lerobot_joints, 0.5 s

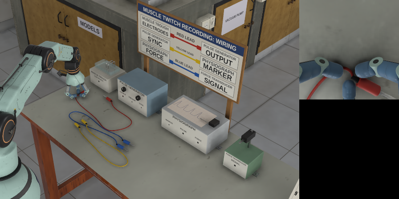R joints -32 70 47 -8 53 46, 577 363 2, 8 0 -100, 98 -17 8, 19, tips 0 -17 132, 15 9 133, -14 8 133. Torso joints 289. Base. Camera -457 -1175 1308, 57 57 -59, 71 -71 1
{"j1.pos": -31.8, "j2.pos": 70.0, "j3.pos": 47.1, "j4.pos": -8.0, "j5.pos": 53.2, "j6.pos": 45.7, "grip.pos": 13, "thumb_x.pos": 0.0, "thumb_y.pos": -17.5, "thumb_z.pos": 131.7, "index_x.pos": 15.2, "index_y.pos": 8.8, "index_z.pos": 132.9, "middle_x.pos": -14.5, "middle_y.pos": 8.3, "middle_z.pos": 132.9, "t1.pos": 288.8, "forward.pos": 0.0, "left.pos": 0.0, "turn_left.pos": 0.0}

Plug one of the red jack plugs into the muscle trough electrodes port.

{"j1.pos": -31.7, "j2.pos": 70.5, "j3.pos": 46.4, "j4.pos": -8.1, "j5.pos": 53.3, "j6.pos": 45.5, "grip.pos": 5, "thumb_x.pos": 0.0, "thumb_y.pos": -19.3, "thumb_z.pos": 132.7, "index_x.pos": 6.0, "index_y.pos": 3.7, "index_z.pos": 132.5, "middle_x.pos": -7.7, "middle_y.pos": 4.3, "middle_z.pos": 132.9, "t1.pos": 288.7, "forward.pos": 0.2, "left.pos": -0.1, "turn_left.pos": 0.0}
